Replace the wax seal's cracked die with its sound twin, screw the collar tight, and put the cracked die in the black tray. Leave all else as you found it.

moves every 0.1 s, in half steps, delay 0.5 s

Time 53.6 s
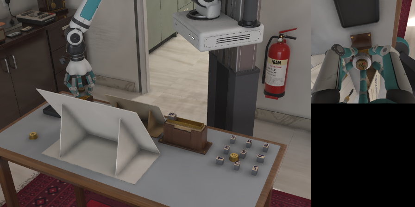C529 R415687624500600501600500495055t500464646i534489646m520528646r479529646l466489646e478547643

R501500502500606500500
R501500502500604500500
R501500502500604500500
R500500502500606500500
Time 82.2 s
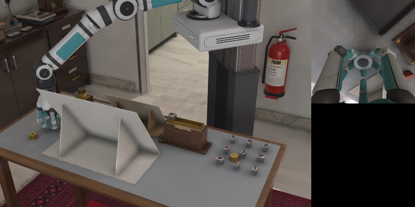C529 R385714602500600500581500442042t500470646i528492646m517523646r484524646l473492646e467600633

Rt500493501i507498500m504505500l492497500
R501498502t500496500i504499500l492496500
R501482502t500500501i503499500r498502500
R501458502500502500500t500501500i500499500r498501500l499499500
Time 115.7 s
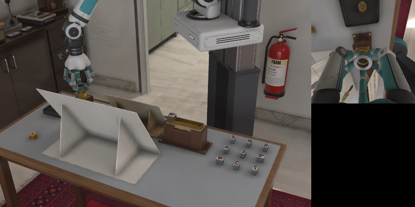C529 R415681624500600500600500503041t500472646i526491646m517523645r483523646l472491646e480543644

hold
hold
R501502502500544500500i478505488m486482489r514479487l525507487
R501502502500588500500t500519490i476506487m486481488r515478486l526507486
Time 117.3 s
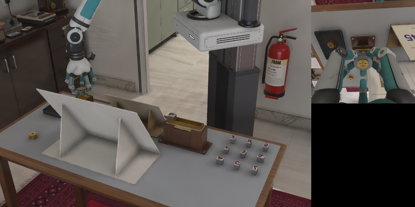C529 R415685624500600501500501400041t500473646i526491645m518523645r483524646l472491645e479546643

R499500504498606501500
R499502504500608502500m484481487
R499500504500608502500
R499500504500606502500
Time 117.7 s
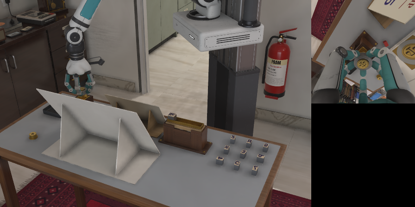C529 R415685624500600501429501430041t500473646i526491645m518523645r483524646l472491645e478546643

R499502504500600502500
R501500504500576500500
R501500504500550500500
R501500504501536502500
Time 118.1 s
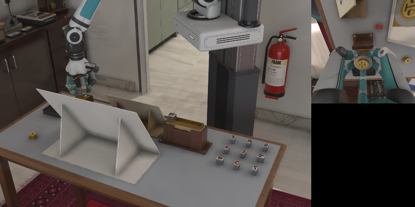C529 R415685623500600500400500502041t500473646i526491645m517523645r483524646l472491645e478547643

R501500504501534502500
R501500504500534500500
R501500504500534500500
R501500504502534500500
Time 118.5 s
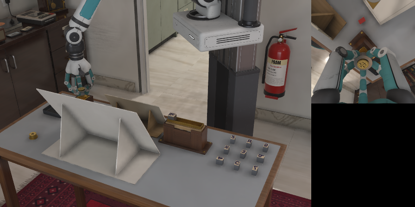C529 R415685623501600500421501561041t500473646i526492645m517523645r483524646l472491645e478547643

R501500504502534500500
R503500505502534500500
R503500505502534500500
R503500505500534500500
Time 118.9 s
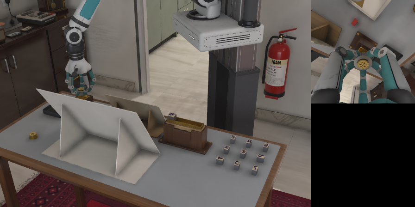C529 R415685623501600499439501579041t500473646i526492645m517523645r483524646l472491645e478547643

R503500505500536500500
R503500505502546500500
R503500505502572500500
R503502503502596500500t500513494i484504493m489487493r510483491l519504491
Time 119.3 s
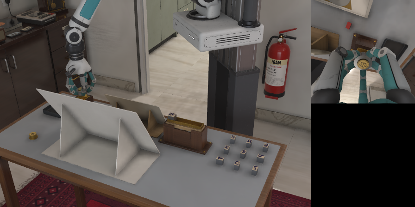C529 R415685623500600500462500592041t500473646i526492645m517523645r483524646l472491645e478547643

R503502503500606500500t500503499i496501499m497497499r502496499l505501499
R503502503500596500500t500499500i501500500m501500500r500501500l499500500
R503502503500558498500
R503502503502520499500t500500499i500500499m500501499r500500499
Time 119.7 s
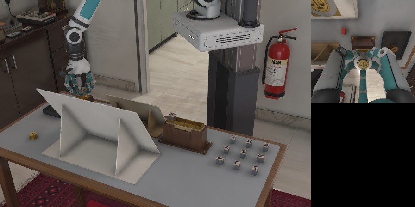C529 R415685623500600500494500600041t500473646i526492645m517523645r483524646l472491645e478547643

R501502502t500500499i500500499r499500500l500500499
R501502502500500500500t500497500i503500500m501503500r497502500l497499500
Rt500494500i505499500m503505500r496504500l495498500
Ri506499501m503505501l495498501
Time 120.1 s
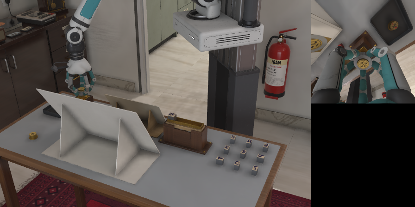C529 R415685624500600500560501580044t500470647i528491646m519524646r482525647l471491646e478546644

R502500500500490500500i504499501m501502501r499502501l498499501
R502500500500452500500
R500500502500414500500
R500500502500396500500
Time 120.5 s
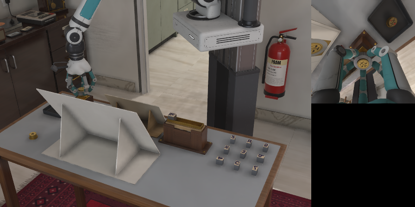C529 R415686624500600500563500578049t500468646i530490646m519526646r481526646l469490646e478547643

R501500502500394500500
R501500502498394500500
R501500502498392500500
R501502502500392500500
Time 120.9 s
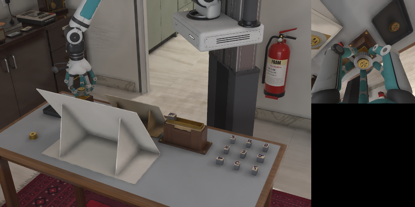C529 R415686624500600500542500591056t500464646i534489647m521529647r479529647l466489647e478547643

R501502502500394500500
R500500500500394500500
R500500502500394500500
R501500502500394500500
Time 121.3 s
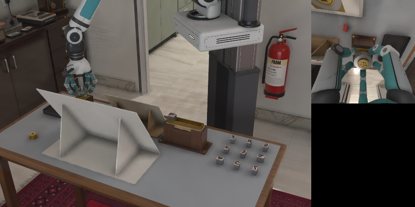C529 R415685624500600500465500594056t500464646i534489647m521529647r479529647l466489647e478546643

R501500502500394500500
R501500502500392500500
R501500502500392500500
R501500502500394500500
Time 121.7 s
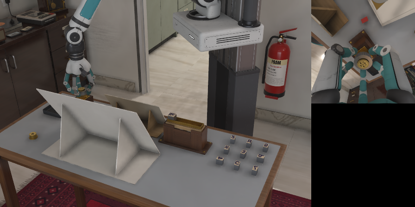C529 R415685624500600500409500541056t500464646i534489647m521529647r479529647l466489647e478547643

R502500500500394500500
R502502500500394500500
R500502502500394500500
R500500502500392500500
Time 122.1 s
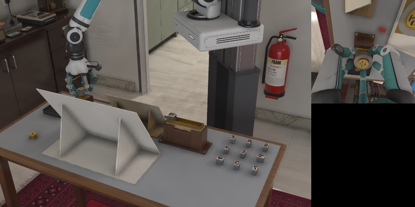C529 R415685624500600500407500463056t500464646i534489647m521529647r479529647l466489647e479546643

R501500502500392500500
R501500502500394500500
R501500502500394500500
R501500502500394500500
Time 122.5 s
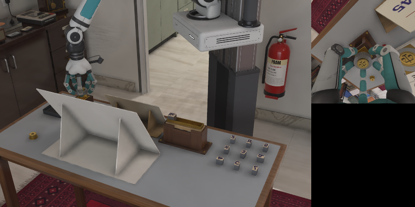C529 R415685624500600500460500408056t500464646i534489647m521529647r479529647l466489647e479546643

R502500500500394500500
R502500500500392500500i498500500m499499500r502498500l502501500
R501500502500392500500t500504501i495501500m497496500r504495500l505502500
R501500502500396500500t500507501
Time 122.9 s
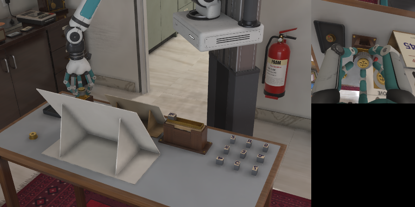C529 R415685624500600500538500407056t500464646i534489647m521529647r479529647l466489647e479546643

R501500502500430500500t500504500i495502500m497496500r504495499l505502500
R501502502500472500500t500505500i495502500m497496500l505501500
R501502502t500508497i490503496m494492496r507490495l510503496
Rt500517492i478507488m487481488r515480487l522507488
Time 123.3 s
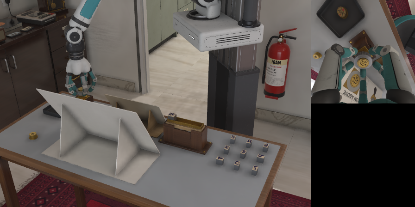C529 R415685624500600500593500463054t500464646i533489647m521528647r480528647l467489647e479546643

Rt500523488i470509482m482475482r520474481l529510482
Rt500520489i473509484m484478484r519476483l526509484
R501498502498516500500t500519490m484479485r518477484l525509485
R501498502500556500500
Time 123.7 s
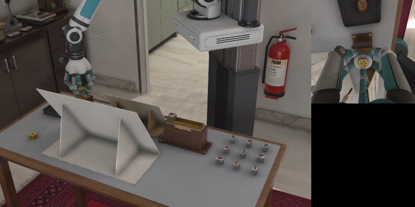C529 R415685624500600500600500503044t500469647i529491647m518524647r482524647l472491647e479546643

R501500502500592500500t500520489i472509483m482477484r519476483l527509484
R501500502500606500500
R501498502500606500500
R501498502500606500500t500521489i471509483m482476483r520475482l528509483
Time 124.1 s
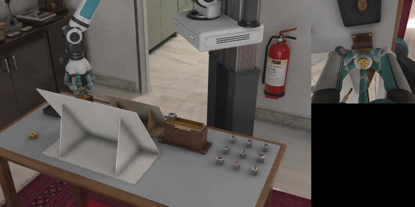C529 R415685624500600500600500502041t500471646i527491646m517523646r483523646l474491646e479546643

R501498502500608500500t500522489i470510482m481476482r521475481l529509482
R501498502500608500500
R501500502500606500500
R501498502500606500500
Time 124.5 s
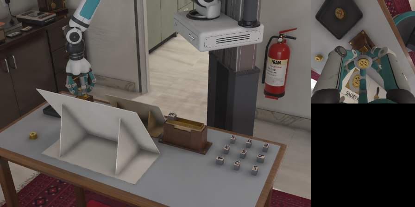C529 R415685624500600500580500440041t500471646i527491646m517523646r483523646l474492646e478546643

R501498502500608500500
R501498502500608500500
R501498502500606500500t500521489i471509482l528510483
R501498502500606500500
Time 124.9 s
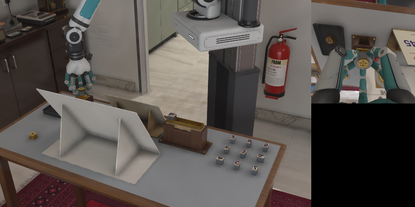C529 R415685624500600500514500401041t500472646i527491646m517523646r483523646l474492645e478546643

R501498502500606500500
R501498502500608500500
R501498502500608500500
R501498502500606500500
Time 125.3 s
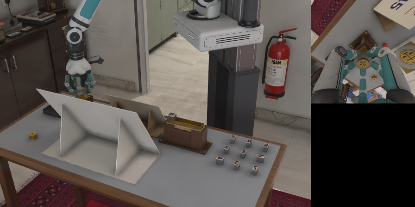C529 R415685624500600500439500421041t500472646i527491646m517523646r483523646l474492645e478546643

R501498502500606500500
R501498502500608500500
R501498502500608500500
R501498502500606500500
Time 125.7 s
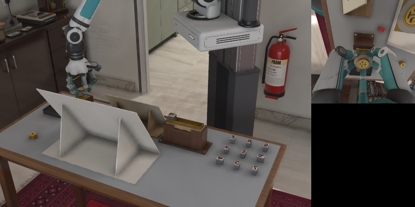C529 R415685624500600500401500488041t500472646i527491646m517523646r483523646l474492645e479546643

R501500502500606500500
R501500502500608500500t500514493i480507489m486484490r515483489l519506490
R501498502500608500500t500503499i495502498m497496498r504496498l505502498
R501498502500596500500t500499500i501500500m501500500r500501500l499500500
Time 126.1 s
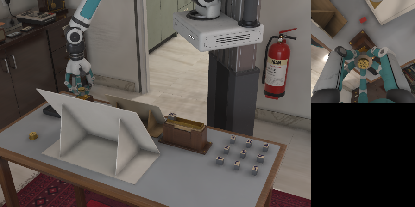C529 R415685624500600500422500563041t500472646i527491646m517523646r483523646l474492645e479546643

R500500502500558500500
Rm500501500r499500500
Rt500500499i500500499r500500499l500500499
R501500502500500500500t500497500i503499500m501503500r498502500l498499500
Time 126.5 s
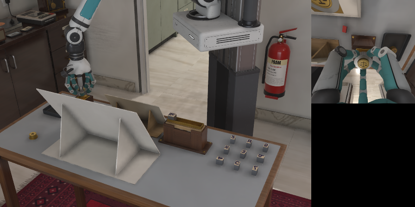C529 R415685624500600500490500600041t500471646i527491646m517523646r483523646l473492646e478546643

Rt500496500i504499500m502503500l497498500
Rt500497500r498502500l498498500
Rt500499500r499502500l498499500
Rt500499500i502500500m501501500r499502500l498499500
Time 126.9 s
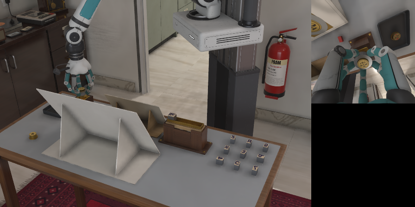C529 R415685624500600500525500597046t500469646i529490646m519524646r482525647l471492646e478547643

R503502503m500501500
R503504503m500501500
Rm500501500l499500500
hold
hold
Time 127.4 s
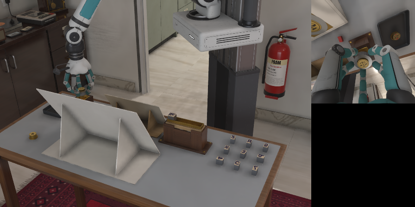C529 R415685624500600500525499597052t500465646i533489646m521527646r480527646l468490646e478547643

R501500502500456502500
R501500502500412502500
R502500500500394500500
R500500500500394498500
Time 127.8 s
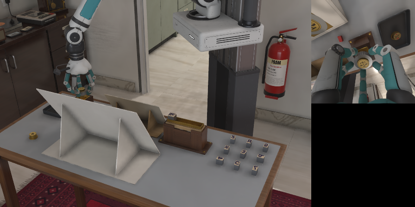C529 R415686624501600501525499597054t500465646i534489646m521528646r479529647l466489646e478547643

R500502502500394500500
R501502502498394500500
R501500502498394500500
R500500502500392500500
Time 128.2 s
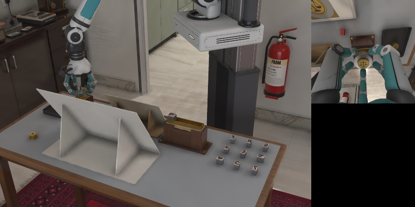C529 R415685624500600500484500599055t500465646i534489646m521529646r479529647l466489646e479546643

R501500502500392500500
R501502502500394500500
R501502502500394500500
R501500502500394500500
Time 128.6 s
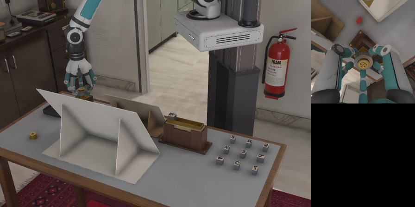C529 R415686624500600500419500558055t500465646i534489646m521529646r479529647l466489646e478546643

R502500500500394500500
R501500502500392500500
R501502502500392500500
R500502502500394500500
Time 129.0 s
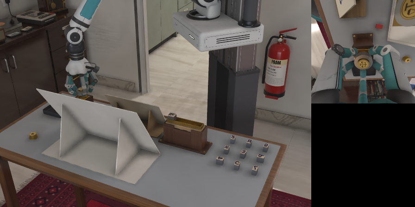C529 R415686624500600500401500483055t500465646i534489646m521529646r479529647l466489646e478546643

R500500502500394500500
R501500502500394500500
R501500502500394500500
R502502500500392500500
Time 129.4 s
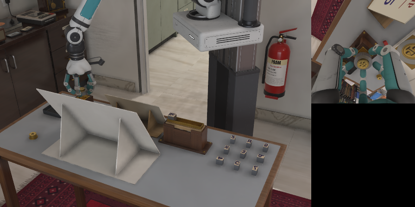C529 R415685624500600500444500417055t500465646i534489646m521529646r479529647l466489646e478546643

R502502500500392500500
R501502502500394500500
R501500502498394500500r501499500
R501500502498394500500t500503500i496501500m498497500r503496500l504501500
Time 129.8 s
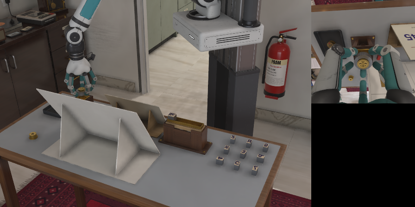C529 R415685624500600500519500402055t500465646i534489646m521529646r479529647l466489646e478546643

R501500502500396500500
R501500502500428502500t500504500m498497500r503496500
Rt500503500i496501500m497497500r503496500l504501500
R501502502500496500500t500504500m497497500l504501500
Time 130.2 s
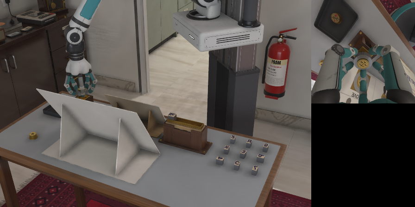C529 R415686624500600500583500445055t500465646i534489646m521529646r479529647l466489646e478547643

Rt500499500i496501500m497497500r500500499l499500500
R501502502500502500500t500503499i495502498m497496498r504494497l505502498
R501502502500536500500t500514494i482506491m489485491r513482490l519506491
R501502502500578500500t500523488i471510482m483475482r520473481l531510482
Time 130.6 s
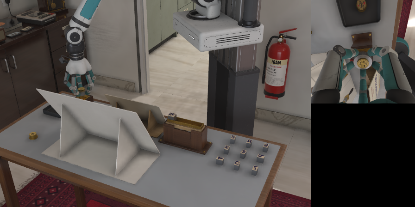C529 R415685624500600500600500503047t500468646i530490646m519526646r482525647l470490646e478546643

R501500502500600500500t500525486i468511479m481473479r521470477l535511478
R501500502500606500500l533511479
R501498502500608500500t500524487i469513480m480474480r519470478
R501498502500608502500m480475481l533509479
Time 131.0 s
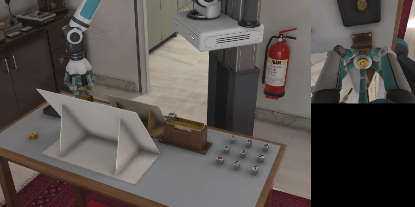C529 R415685624500600500600500500043t500469646i528490646m517523646r483523646l470490646e478546643

R501498502500606500500i470514480r518469478l534509479
R501498502500606500500
R501498504502608500500
R501498504502608500500
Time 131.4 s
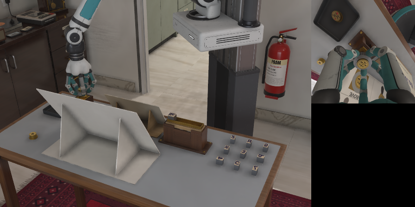C529 R415686624501600500574499433039t500471645i526489645m517521645r485523646l472492645e478547643

R501498504500606500500i470515481m480475481r517469478l534508479
R501498504500606500500
R501498504500598498500
R501498502500572498500
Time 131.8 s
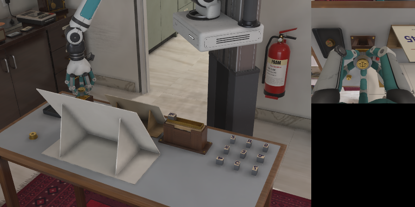C529 R415686623500600499504499400040t500471645i526489645m516522645r485523646l472492645e478546643

R503498503500548500500
R503498503500536500500
R503498503500534498500l533512479
R503498505500534498500
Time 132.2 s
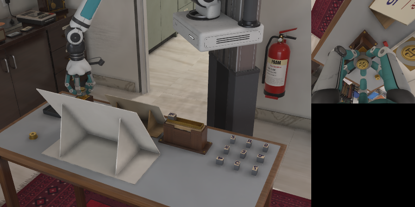C529 R415686623499600500432499427040t500471645i526490645m516522645r484523646l472491645e478546643

R503498503500534500500i469510481m484472481r521471478l532515479
R503498503500534500500
R503498503500534498500
R501498502500534498500
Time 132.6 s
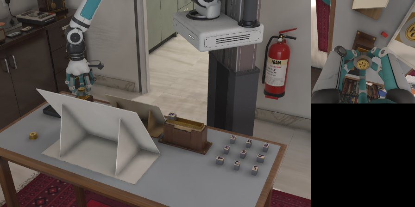C529 R415686623500600500410499456040t500471645i527493645m514524645r482521646l473488645e478546643

R501500502500534500500
R503498503500536500500i468510480m484472480
R503498503500536500500
R501500502500548500500
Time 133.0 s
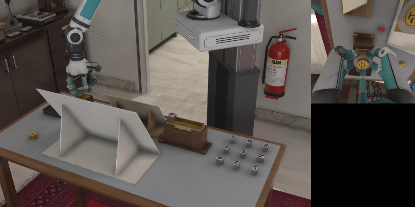C529 R415686624500600500402499480040t500471645i527493645m514524645r483522646l473490645e478546643

R503498503500574500500
R503498503500596498500i468509480m484471481r521471478l532514479
R501500502499606498500
R501500502498608500500
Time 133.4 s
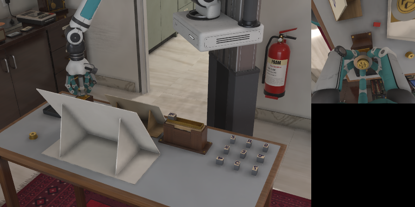C529 R415686624500600500400500507040t500471645i527492645m515523645r483522646l473490645e478547643

R501498502500608500500
R502500500500600500500t500517492i476507487m488479487r515478486l523510487
R502500500500574500500t500505498i492503497m496493497r505493497l507503497
R501498502500548500500t500499500i500501500m499500500r499500500l500499500
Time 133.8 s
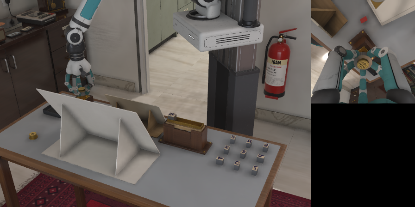C529 R415686624500600501420500561040t500471645i527492645m515523645r484522646l473491645e478547643

R501498502498538500500i500501500m500501500r499500500
R501500502498536500500i500500499r499500500l499500500
R501500502500534500500t500500499i500500499m500500499
R501500502500534500500t500498499i502500499m501502499r498502499l498500499
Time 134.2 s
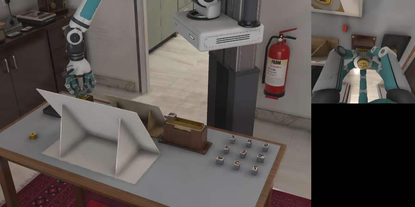C529 R415686624500600501483499599040t500471645i528491645m516523645r484522646l473491645e478547643

R501500502500524502500t500498499l498500499
R501502502t500498500i502500500m501502500r498502499
R502502500500502500500m502502501r498503501l498499501
Rt500499501i502499501m502502501r498503501l498499501
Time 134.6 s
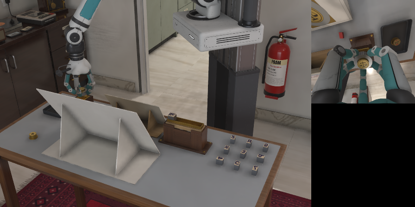C529 R415686624500600500512500599045t500468646i530490646m517525646r483524647l470490646e478547643

R501500502500498500500t500499501m502502501l498499501
R501500502500468500500t500499501i502499501
R501500502500426500500t500499501
R500502502500400500500m501501500l499500500
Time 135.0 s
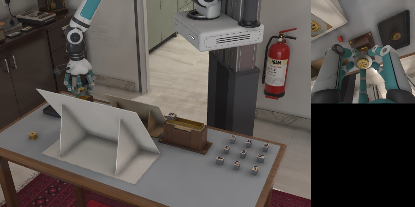C529 R415686624500600500526500597049t500466645i532490645m518526645r481526646l469490645e478547643

R500502502498394500500
R501500502498394500500
R501500502500394500500
R501500502500392500500
